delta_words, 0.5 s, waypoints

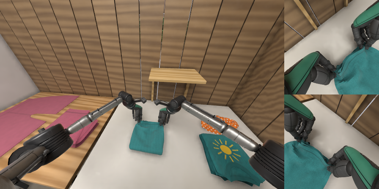R 115 499 425, -21 93 -30, -8 29 95, 0, tips 16 42 124, 22 54 126, 3 50 125, -12 47 122, -28 49 109. L -26 499 454, 10 93 -34, -37 -29 -88, 0, tips 15 -38 124, 22 -51 126, 5 -47 123, -13 -47 122, -28 -49 109. Base. Camera 1342, -1 54 84, 100 2 0

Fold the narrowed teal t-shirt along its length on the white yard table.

R up 27 near 6 tipaway 3 ccw 1t505538477i497475488m502490494r500501500l500501500 L left 2 up 26 near 7 tipaway 2 cw 1t505462479i497525488m500506497r500499500l500499500
